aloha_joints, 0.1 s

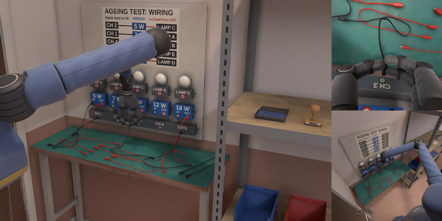R joints 110 35 -121 98 -65 8 57, 834 -218 131, 11 1 -99, -9 100 0, 0, tips 0 -14 159, 15 4 158, -15 9 161. Torso joints 686. Base. Camera -706 -1167 817, 86 41 -32, 43 -90 0
[1.915, 0.604, -2.114, 1.719, -1.132, 0.134, 0.998, 0.00, 0.000, -0.014, 0.159, 0.015, 0.004, 0.158, -0.015, 0.009, 0.161, 0.686, 0.000, 0.000, 0.000]

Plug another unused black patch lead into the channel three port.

[1.912, 0.603, -2.112, 1.708, -1.128, 0.131, 0.991, 0.00, 0.000, -0.007, 0.155, 0.015, 0.002, 0.157, -0.015, 0.001, 0.157, 0.686, 0.000, 0.000, 0.000]
